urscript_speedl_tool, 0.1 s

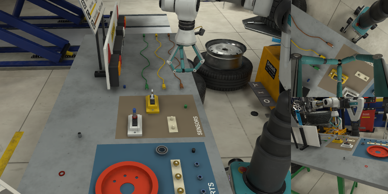R 150 552 966, 0 100 0, 5 0 -100, 11, tips 0 -11 167, 11 6 168, -11 6 168. Base. Camera 652, -1 56 83, 100 1 0

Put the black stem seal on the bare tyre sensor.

speedl(in_tool([-0.207, 0.107, 0.000, 0.00, 0.00, 0.00]), a=5)
rq_move(255)
set_thumb([0.000, 0.000, 0.000])
set_index([0.000, 0.000, 0.000])
set_middle([0.000, 0.000, 0.000])
set_base([0.000, 0.000, 0.00])
